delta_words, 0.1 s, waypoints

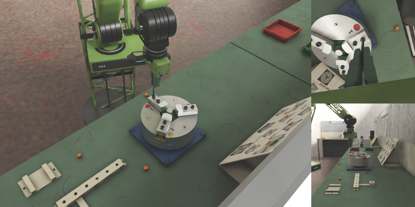R 14 648 713, 0 100 1, -43 -1 90, 5. Base. Camera 838, 2 72 70, 100 -2 0

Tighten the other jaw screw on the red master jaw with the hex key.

R near 1 cw 12 close 5 B500500500
